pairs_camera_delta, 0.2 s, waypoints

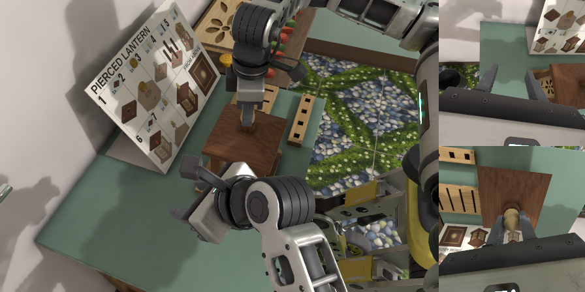R 59 -67 682, 1 60 80, -5 80 -59, 28. L -49 88 534, -56 11 82, 57 -67 48, 54. Base. Camera 746, -2 -60 -80

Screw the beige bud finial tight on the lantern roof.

R: position x=+0 y=+1 z=-1 rotation rx=+0.2 ry=+16.0 rz=+21.8 grip=-28 | L: position x=+0 y=+0 z=+0 | base forward=+0 left=+0 turn_left=+0.0
